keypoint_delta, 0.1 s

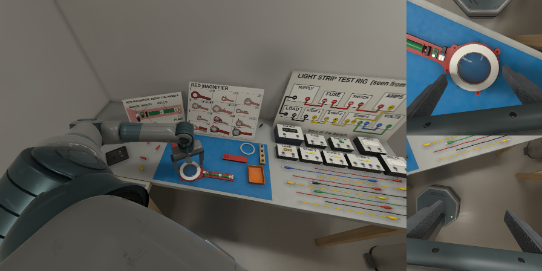R 573 326 20, 0 100 0, 84 0 -55, 128. L -71 714 394, 0 100 0, -94 0 -35, 115. Base. Head 33 50. Camera 756, 0 77 64, 100 0 0

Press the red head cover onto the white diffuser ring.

R500500500 L487486538482499557517499442 E499500
